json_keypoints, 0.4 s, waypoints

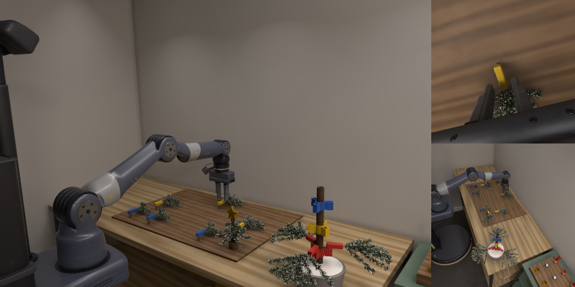R 738 -18 57, 0 0 -100, 0 100 0, 30. Base. Camera -486 -1009 590, 76 63 -18, 64 -77 -4
{"arm": {"points": [737.4, -17.7, 177.5, 737.9, -42.6, 57.5, 738.0, 7.3, 57.5]}, "base": [0.0, 0.0, 0.000]}

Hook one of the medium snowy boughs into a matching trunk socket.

{"arm": {"points": [736.8, -17.8, 159.3, 737.4, -42.8, 39.3, 737.4, 7.1, 39.3]}, "base": [0.0, -0.2, 0.000]}
